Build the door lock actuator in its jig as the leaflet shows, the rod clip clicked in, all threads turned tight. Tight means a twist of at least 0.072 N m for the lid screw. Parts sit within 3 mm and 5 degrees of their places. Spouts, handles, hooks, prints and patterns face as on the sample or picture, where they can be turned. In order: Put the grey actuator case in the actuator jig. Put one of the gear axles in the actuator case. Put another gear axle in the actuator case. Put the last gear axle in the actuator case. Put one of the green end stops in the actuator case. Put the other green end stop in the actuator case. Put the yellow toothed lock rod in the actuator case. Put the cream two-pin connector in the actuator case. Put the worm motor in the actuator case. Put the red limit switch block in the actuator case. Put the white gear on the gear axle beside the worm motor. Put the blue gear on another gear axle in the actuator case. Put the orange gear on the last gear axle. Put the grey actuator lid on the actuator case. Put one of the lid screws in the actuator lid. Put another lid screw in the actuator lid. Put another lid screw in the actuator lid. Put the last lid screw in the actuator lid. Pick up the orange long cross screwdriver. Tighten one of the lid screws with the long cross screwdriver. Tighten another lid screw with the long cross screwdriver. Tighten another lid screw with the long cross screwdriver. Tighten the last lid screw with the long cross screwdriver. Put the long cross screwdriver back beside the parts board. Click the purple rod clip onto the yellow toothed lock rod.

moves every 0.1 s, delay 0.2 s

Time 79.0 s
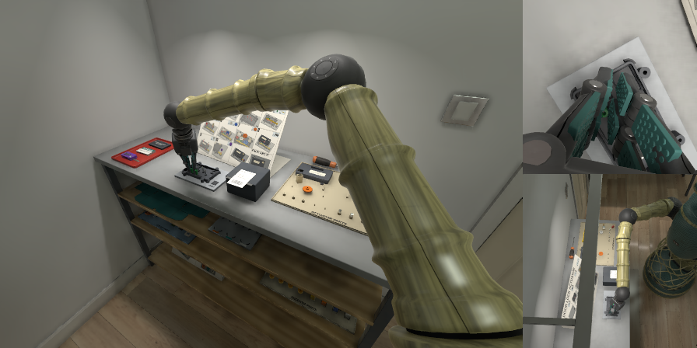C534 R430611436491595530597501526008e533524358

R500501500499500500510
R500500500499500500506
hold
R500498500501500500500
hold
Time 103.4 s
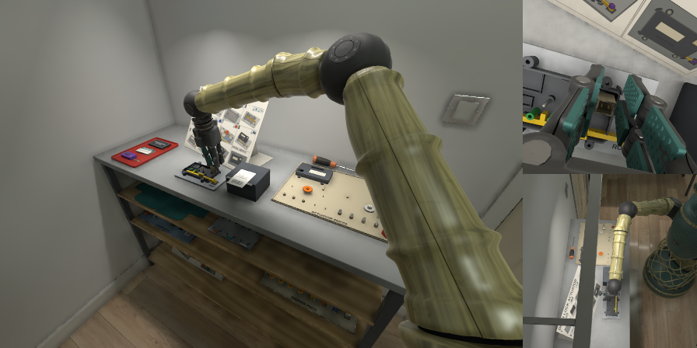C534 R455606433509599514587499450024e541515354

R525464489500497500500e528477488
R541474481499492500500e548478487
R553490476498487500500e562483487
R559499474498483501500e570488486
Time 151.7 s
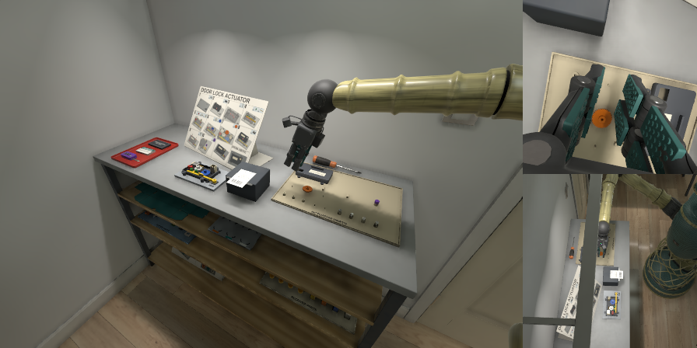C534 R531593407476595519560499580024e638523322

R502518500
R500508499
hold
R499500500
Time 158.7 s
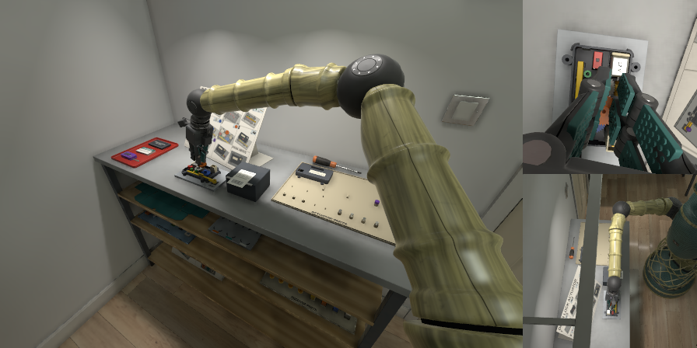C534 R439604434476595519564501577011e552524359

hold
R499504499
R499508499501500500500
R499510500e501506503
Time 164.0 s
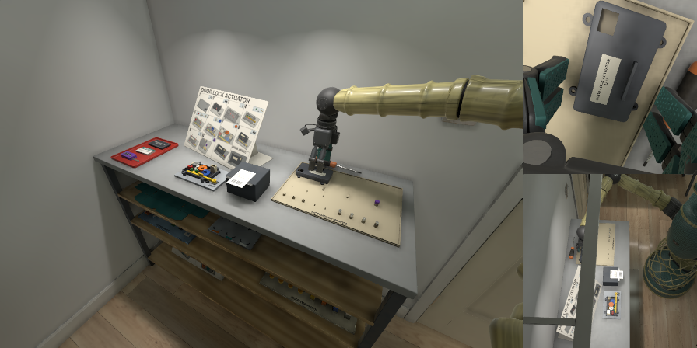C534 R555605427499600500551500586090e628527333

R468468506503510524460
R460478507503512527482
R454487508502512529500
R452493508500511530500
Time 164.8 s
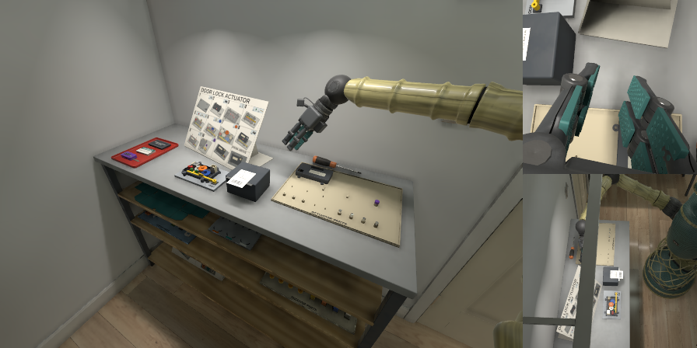C534 R526587433441579512562535570034e636537332

R469498504
R481499502
R491499500
R497500500
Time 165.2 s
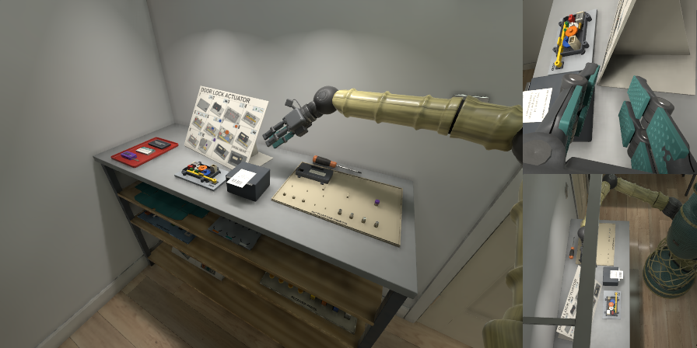C534 R509586436426565516557549565034e633542337

hold
hold
R493500505
R485499511
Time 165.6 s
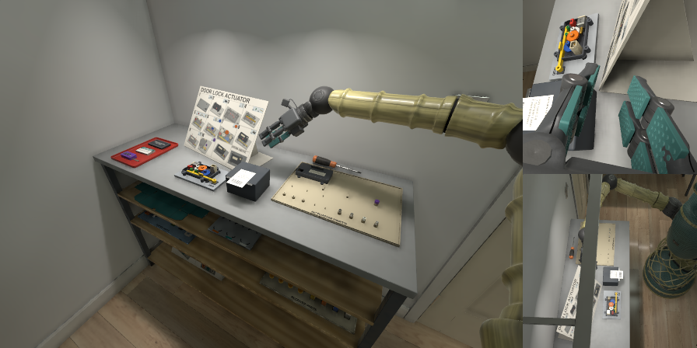C534 R507586436426565516557549565034e631542338

R479500517
R477501518
R481500515
R487499510
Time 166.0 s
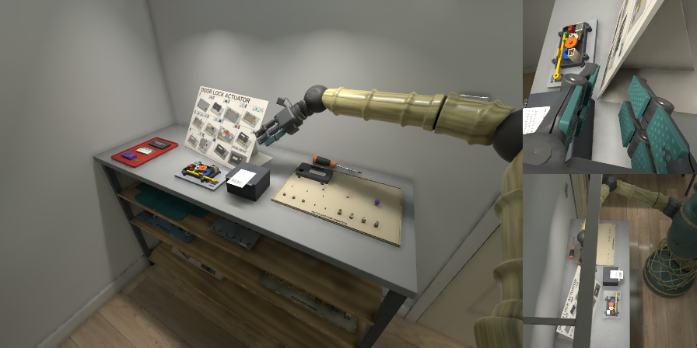C534 R502585441426565516557550565034e626541342

R494499505
hold
hold
R500500500500500501466
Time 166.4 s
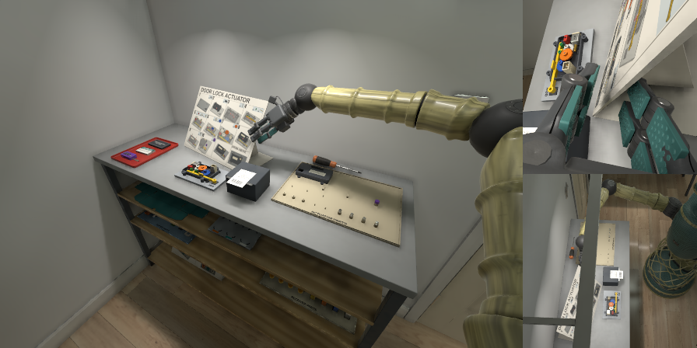C534 R496585445426565516557550565034e619541347

hold
hold
R499499499
hold
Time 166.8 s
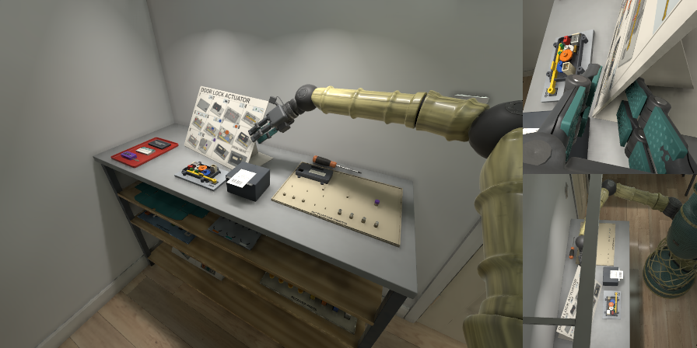C534 R496586446425564516557550565020e619541347

hold
R500499499
R507499498501499499500
R514499497501498499500e510506496
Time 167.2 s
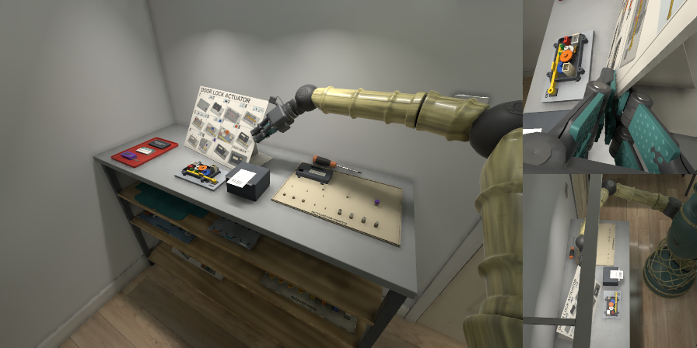C534 R496586446425564516557550565003e619541347

R520499496500497500500
R523500496500497501500
R523499496501497501500
R523499495501497501500
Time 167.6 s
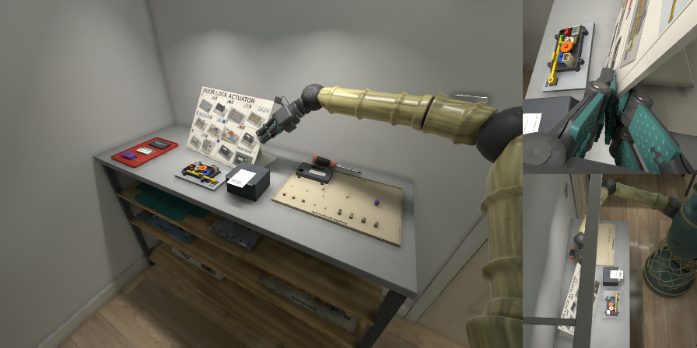C534 R503586444425565513555550567003e623543345

R523499495501496501500
R523499495501496500500
R519499497
R514499497501498501500
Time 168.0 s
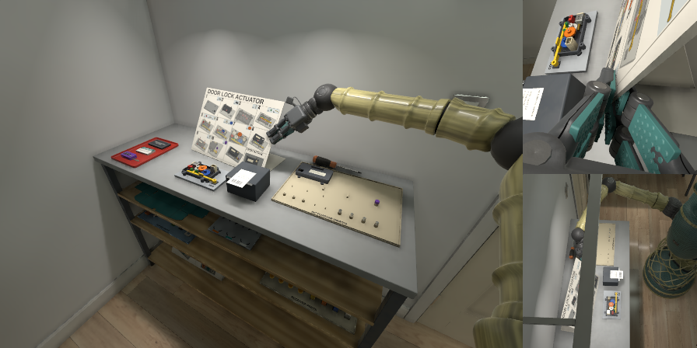C534 R513586442424565509551550570003e629546342

R507499498
hold
R499499500501500500500
hold
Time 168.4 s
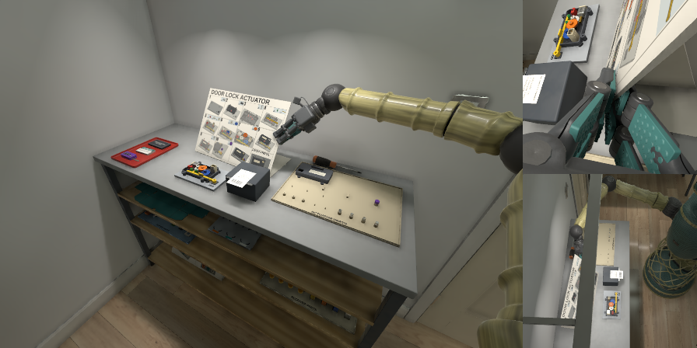C534 R518586441424565507549550571003e632547339

R499499500501500500520
hold
hold
hold
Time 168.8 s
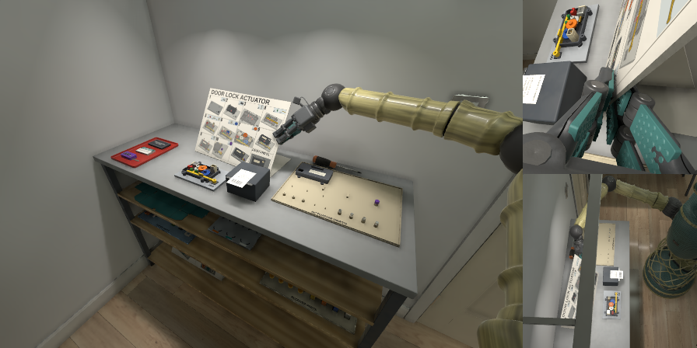C534 R518585441424565508550550571015e632547339

R501500498
R508500493
R517499487e518506487
R528499480
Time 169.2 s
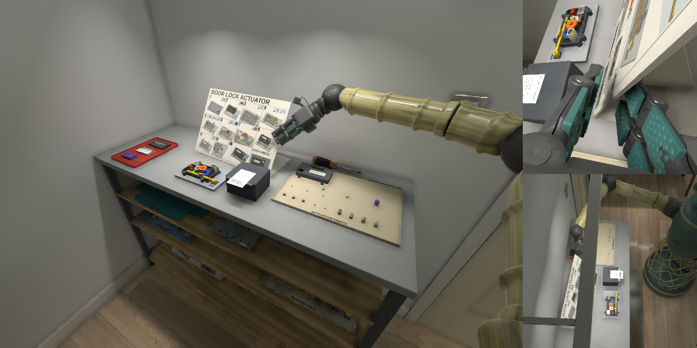C534 R519586441424565508550550571026e633547339

R535501476500499498500
R538503475501497489500
R536506477502495478540
R532511483503492470540
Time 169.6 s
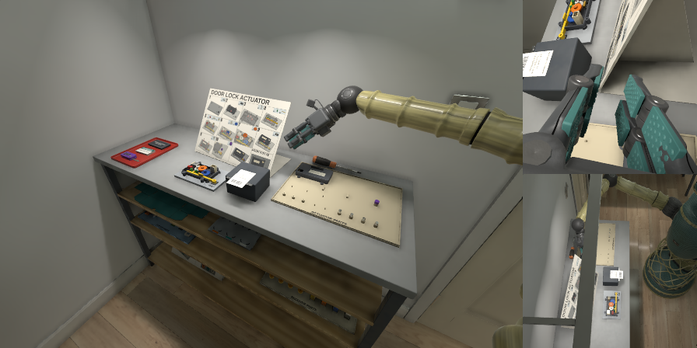C534 R531586432426567508550548572026e642549331

R528517490502491467540e484472504
R524523497500491466540e475473512
R522527501500490466523e469474517
R520527503499491470500e470479517
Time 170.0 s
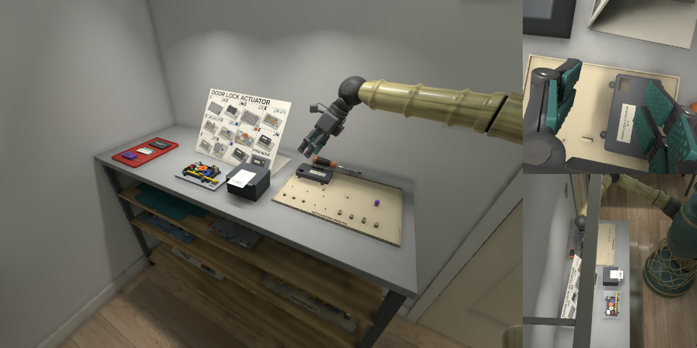C534 R545592426459591504557522579073e643539327

R518527504499493475500e473485516
R514523504499496485500e484495511
R509516502499498494500
R504507501
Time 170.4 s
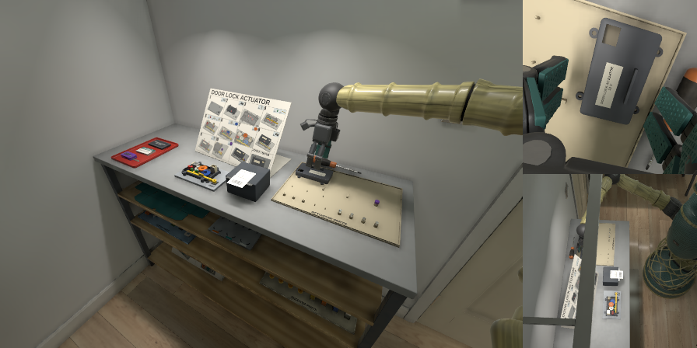C534 R554604427496600500551502586090e632531333

hold
hold
R499500499
R500501499
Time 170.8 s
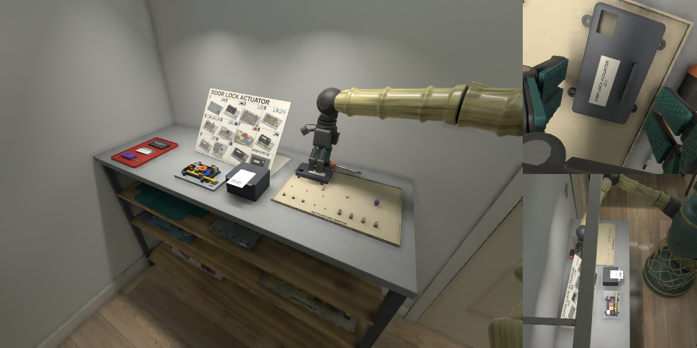C534 R555607428498600500551501586090e630532334

R500505500
R499511500
R499517500
R500519500
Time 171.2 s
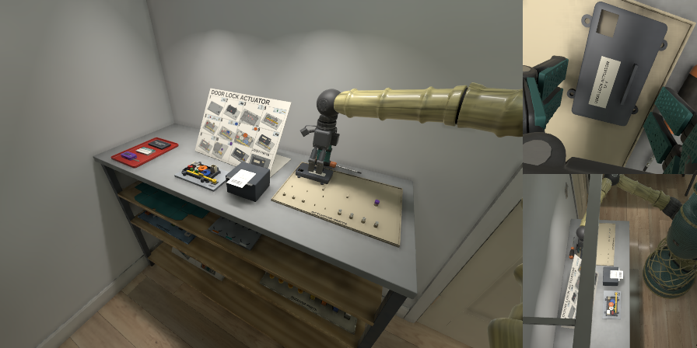C534 R555609428498600500551501586090e630532335

R500515499
R499510499
hold
R500501500500500500460
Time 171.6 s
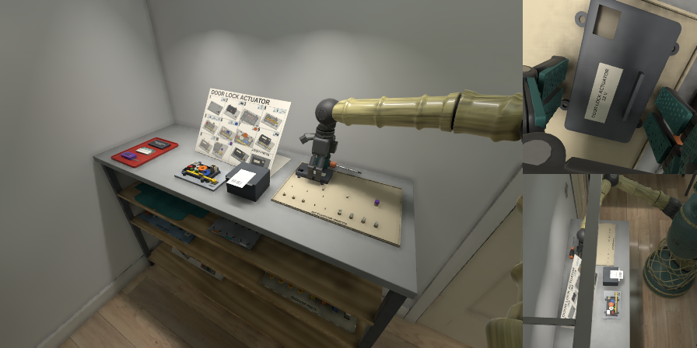C534 R555616427498600500551501586090e630534336

R500500500500500500460
R500500499500500500460
R499500499500500499490
R499499500500500500490e501502500
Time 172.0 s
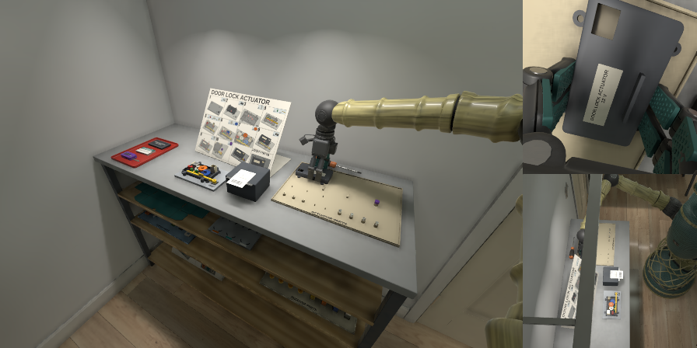C534 R555617428498600500551501586075e630534336

R499496500500500500490e502503500
R500491500
R500483500
R499476499
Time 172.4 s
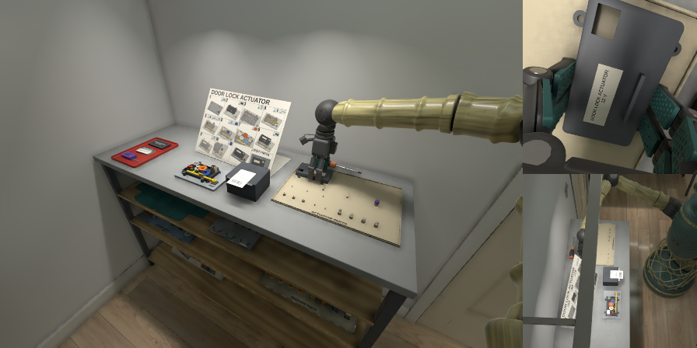C534 R555616427499600499551501586075e630535336

R498462498500503500500
R495451494500508500500e497481492
R483449483500518500500e496477490
R471457470500527499500e494473488
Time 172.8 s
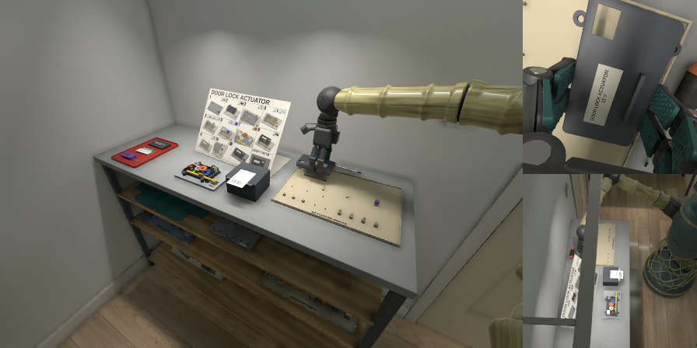C534 R555603427498600500554501584075e630531334

R463474461500533499500e492472489
R459490458499537500500
R456498460499539501500e476459489
R453500465499541501500e459444485
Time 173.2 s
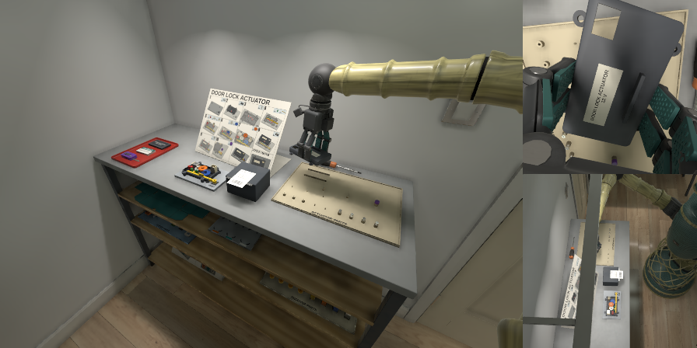C534 R542588414499600501584500555075e628520329

R449499474500543500500e449447490
R446498485500544500500e446461500
R446500497499545500500e443471506
R446501505500545501500e439477508
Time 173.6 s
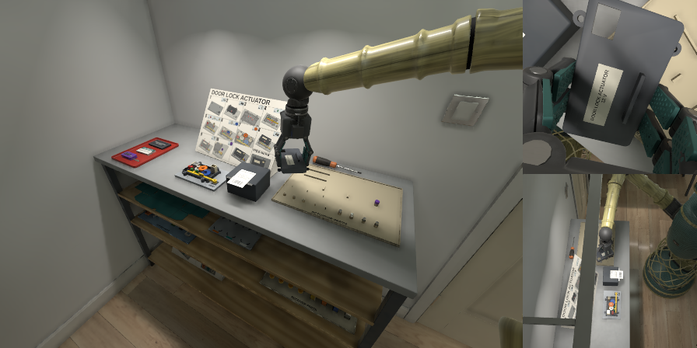C534 R522587401500600501600500495075e613499325

R445500511500545501500e436481508
R447499516500544501500e435485508
R449500521501545500500e433490508
R449501525501545500500e432495508
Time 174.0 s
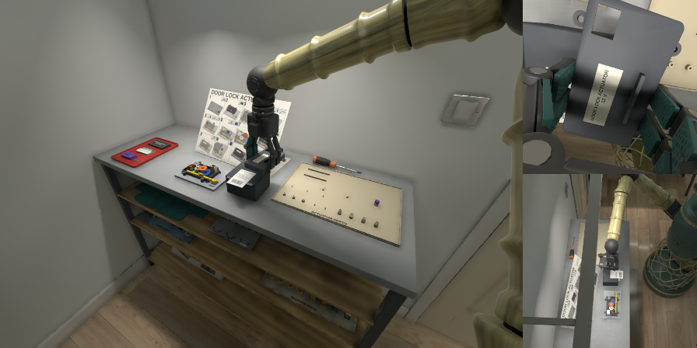C534 R498587403499600499575500434075e586488328

R447500528501544500500e431501508
R445499530501544501500e430507509
R444501532501543500500e430515510
R443501533501540500500
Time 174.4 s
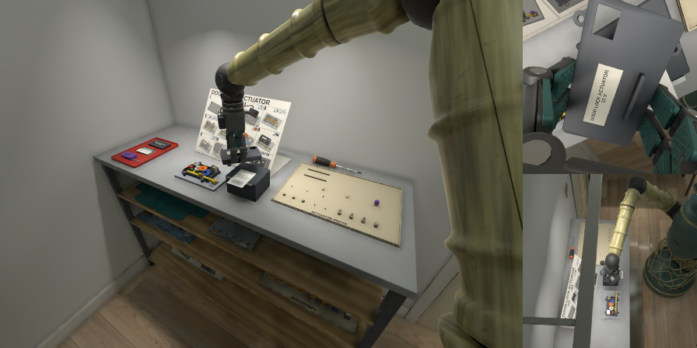C534 R476587414500600499517499401075e556486331

R442503534501536500500
R443506533501530500500
R455519526501519501500e455538516
R472534517e475533516
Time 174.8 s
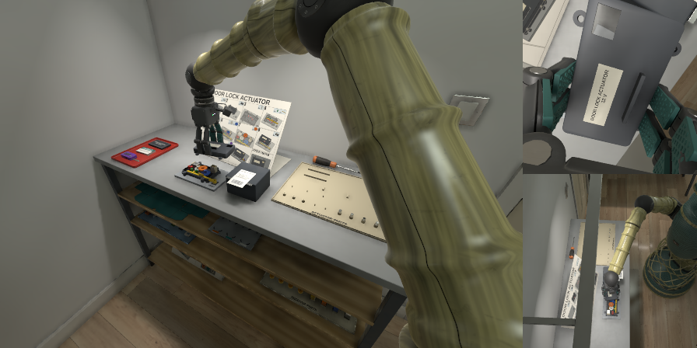C534 R451588429500600499460499408075e526495336

R488536509e489523512
R497528504501500500500e497512507
R500516500
R500507500
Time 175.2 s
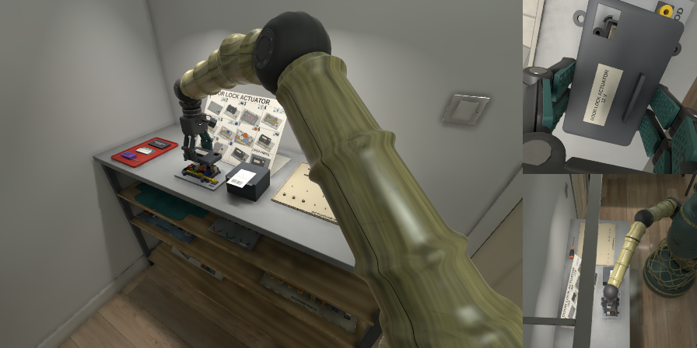C534 R440601435499600499450499413075e511509342

R501503500
hold
hold
hold
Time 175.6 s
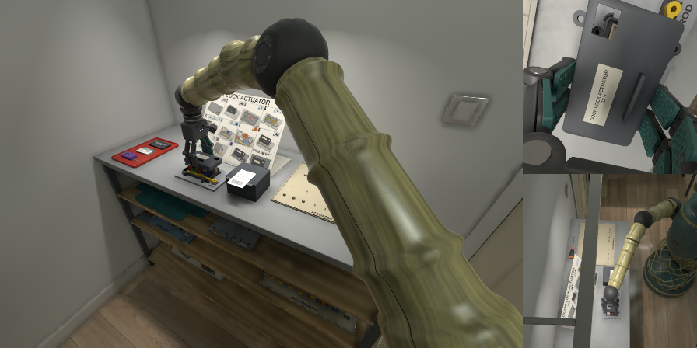C534 R440604435500600500450500413075e511511344

hold
hold
R501500499
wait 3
R496501498
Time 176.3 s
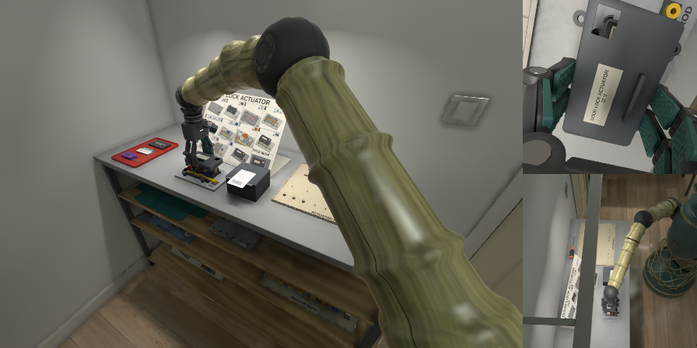C534 R441604435500600500450500413075e511511344

R493502497
R491503495
R491504495501500499500
R494506497
R498509499
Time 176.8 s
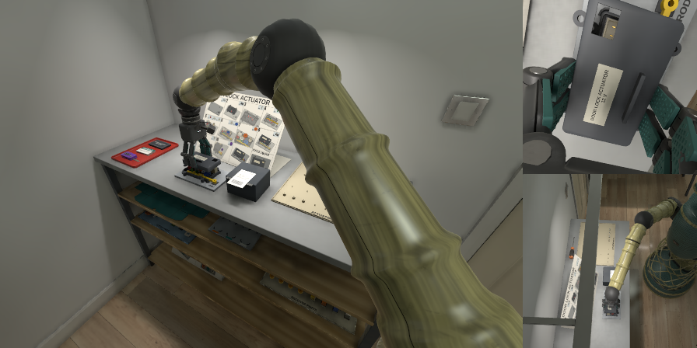C534 R438605434500600500450500413075e510511343

R500510500
R500510500
R500507499
R500506499
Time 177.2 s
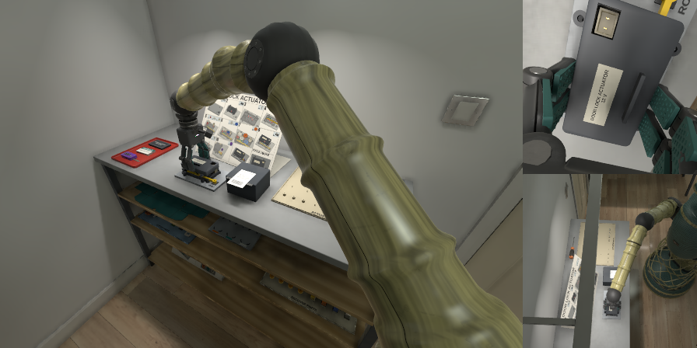C534 R437609433501600501450501413075e508513343

R500504500
R500503500
hold
R500501500
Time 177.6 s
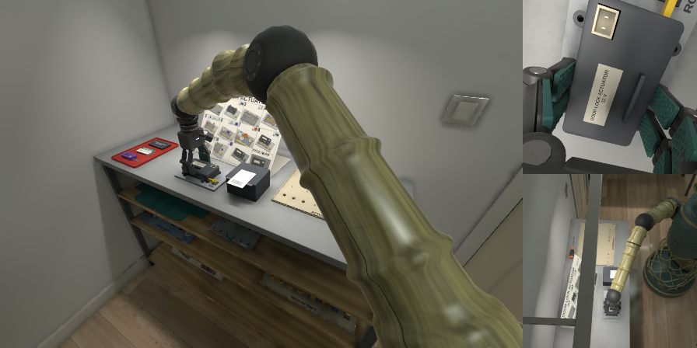C534 R437612433500600501450501413075e507513344

hold
hold
R500501500500500500510
hold
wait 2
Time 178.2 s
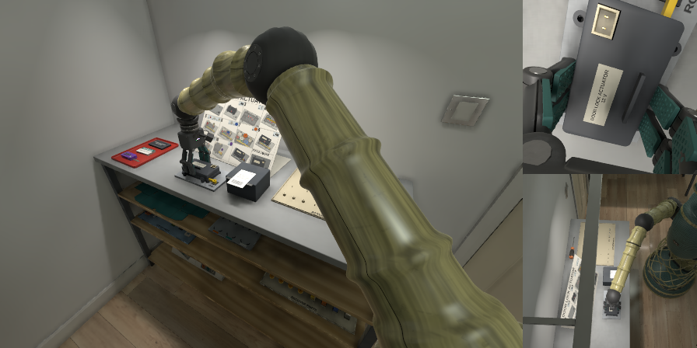C534 R437612433500600500450500413080e508514344

R500497500
R500493500
R500486500
R499479499e503494497
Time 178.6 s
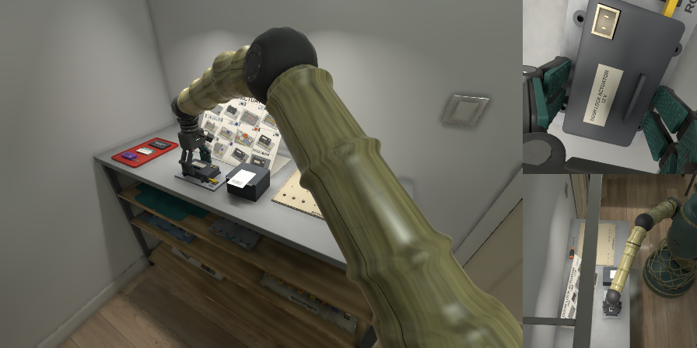C534 R437612433500600500450500413086e508514344

R504469497500498500500e509487494
R513459493500496500500e516476489
R529460486500487500500e531465487
R545476476500472499500e550462488
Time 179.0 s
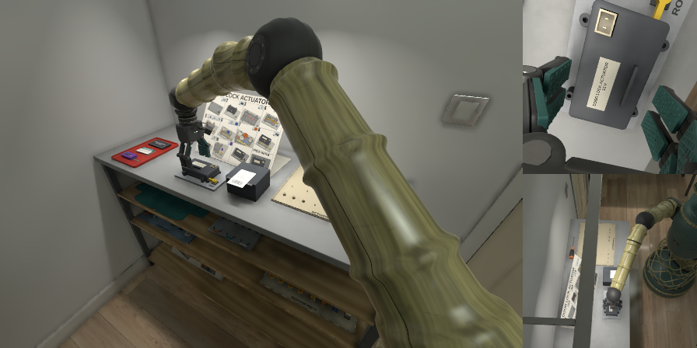C534 R437603432500600500451500413085e509510342

R554492472499460499500
R553499472498455500500
R548500474498454500500e564485498
R544500476499454499500e563492500
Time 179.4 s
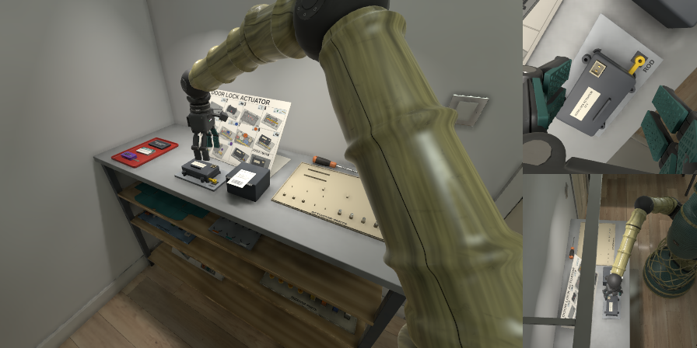C534 R454592424501600501487501401086e528495337

R542501478499454499500e560498500
R540501479498454499500e558502500
R539501480498454499460e556506500
R537500481499454499460e555508499
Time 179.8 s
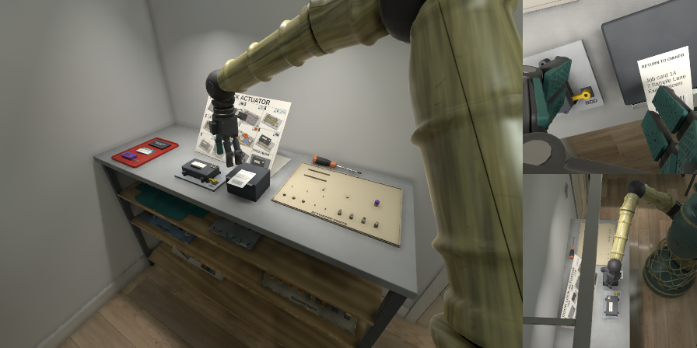C534 R474592413500600501553501415086e555490335

R537501480499454499460e555512499
R536501481499454499460e554514498
R536501481499454499500e552517497
R535500482499454499500e549518495
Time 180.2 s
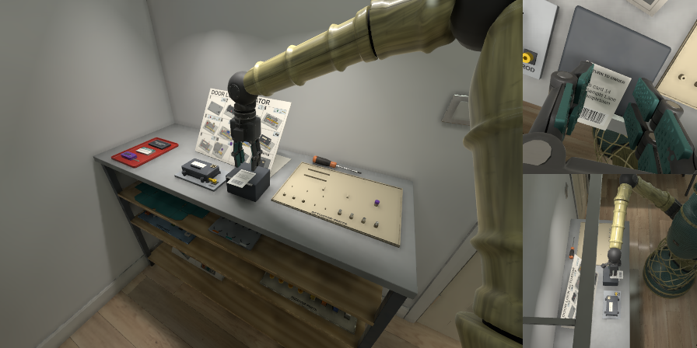C534 R490592404500600501595500468041e580493334

R534500482499454499500e548519493
R534500481498454499500e547520492
R535500481498454499500e546521491
R535500481499454500500e546522489
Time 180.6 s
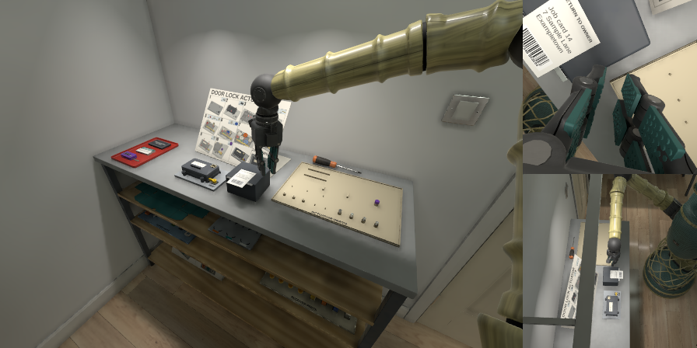C534 R506592396500600501593499537021e602500332

R536500481499454500500e545524487
R537500481499454499500e543525485
R537500481499455499500e542526483
R538500479499454499500e543528480
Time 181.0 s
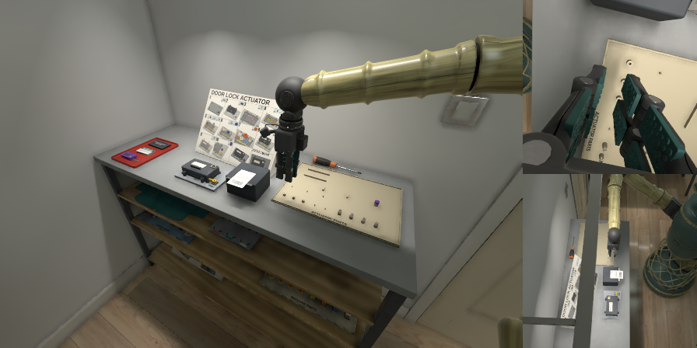C534 R521592388499600500548500588021e623510326

R540500478499454499500e543529477
R543500477499454499500e543530473
R546500475499454499500e544534469
R550500473499454499500e545539464
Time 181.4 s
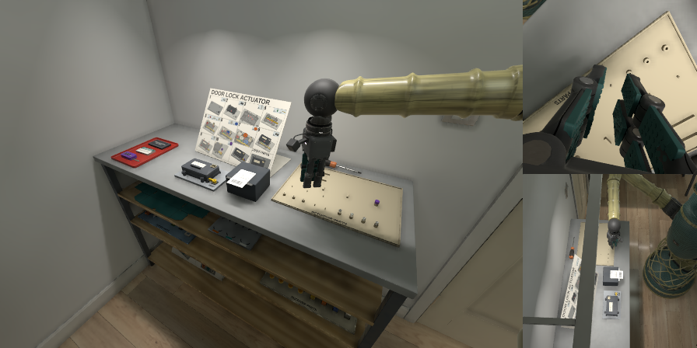C534 R538592379500600500481499598021e642522318

R553503472499459499500e544543460
R554510471499467499500e543549457
R544520476499478499500
R526533486499490499500
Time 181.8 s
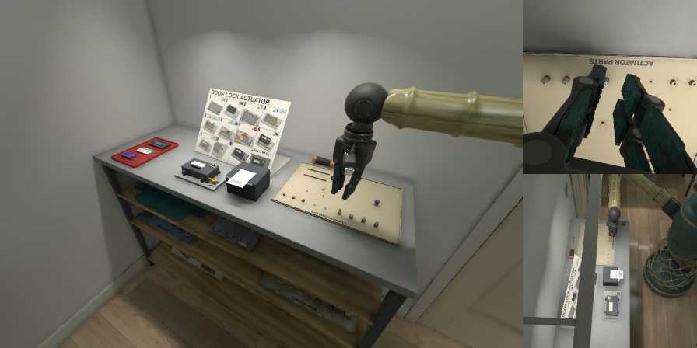C534 R557592369500600501430499571021e661539302

R510535495
R501525499
R499513499
hold
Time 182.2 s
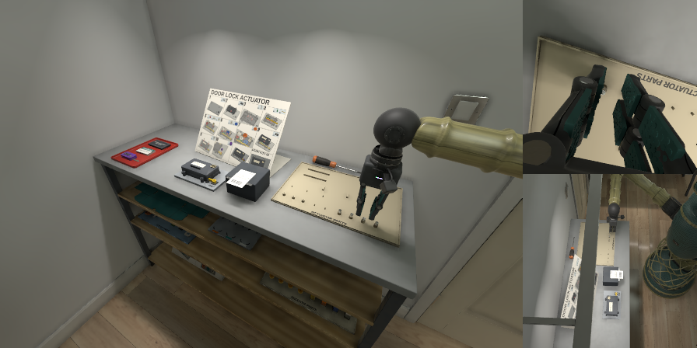C534 R573604361500600500413500549021e670555291

hold
hold
hold
hold
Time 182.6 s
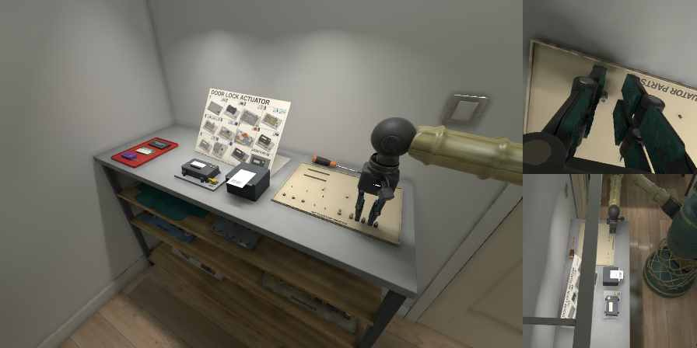C534 R573608360500600500413500549021e671556291

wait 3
R500508500
R501515500
R501517499
R501513499
R499507499
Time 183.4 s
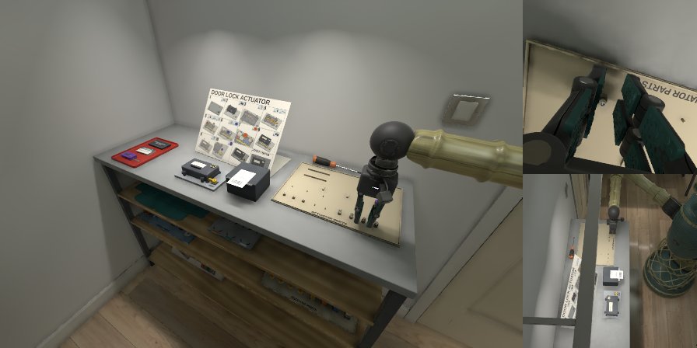C534 R573611361500600500413500550021e671557291

R499502500500500500479
hold
hold
hold
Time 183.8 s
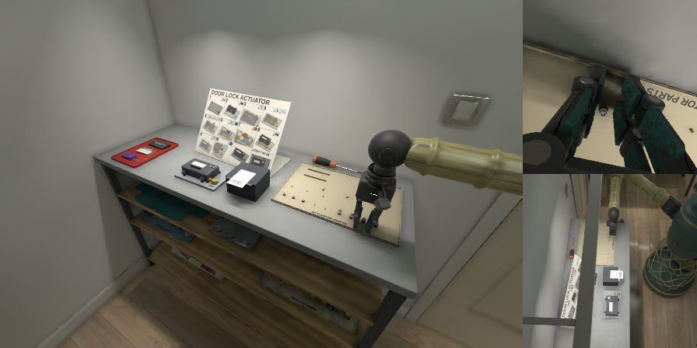C534 R573615360500600500413500550019e671558291

R499498500
R499495500
R500491500
R500485499
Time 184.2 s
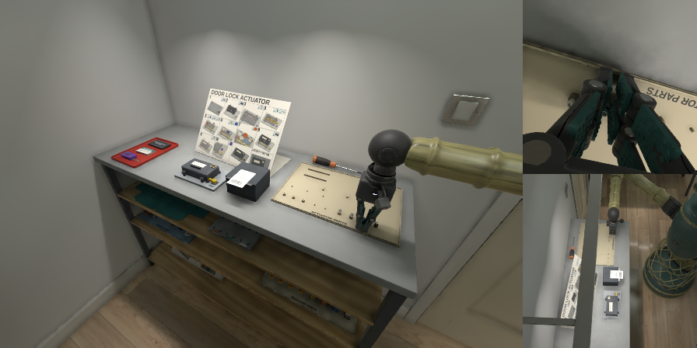C534 R573615360500600500413500550008e671558291

R497478500
R484471502500500500500
R468467505e482468523
R450477508e470458536
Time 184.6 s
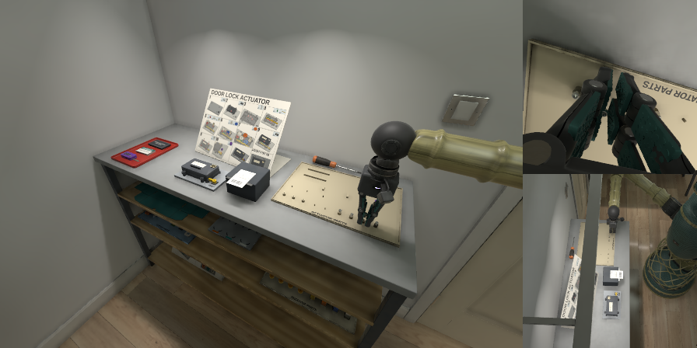C534 R573608360500600500413500550008e671556291

R437491510e460455545
R432499511e454457547
R431500511e450462546
R430500510e446467545
